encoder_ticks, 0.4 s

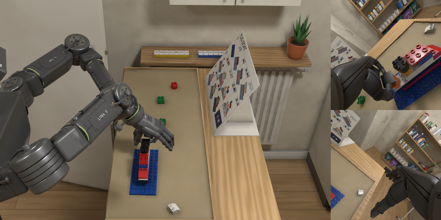R joints 131 19 -110 95 92 -71 75, 537 -9 331, 0 0 -100, 100 0 0, 81, tips 13 -10 103, 18 89 104, 3 90 105, -11 90 102, -24 88 86. L joints 101 63 -114 122 49 -58 72, 503 235 97, 0 0 -100, -100 3 0, 17, tips 13 -18 91, 14 -58 92, 5 -38 52, -8 -36 47, -18 -35 43. Torso joints 725. Base. Camera 563 -879 1172, 1 77 -64, 100 0 1
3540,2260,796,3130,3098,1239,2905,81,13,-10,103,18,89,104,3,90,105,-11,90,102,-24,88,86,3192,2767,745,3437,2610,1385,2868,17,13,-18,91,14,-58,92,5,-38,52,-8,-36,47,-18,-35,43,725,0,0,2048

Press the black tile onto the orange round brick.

3540,2260,796,3130,3098,1239,2905,81,13,-10,103,18,89,104,3,90,105,-11,90,102,-24,88,86,3179,2767,742,3436,2593,1391,2877,1,13,-28,87,16,-46,87,5,-37,53,-8,-36,47,-18,-34,43,725,0,0,2048
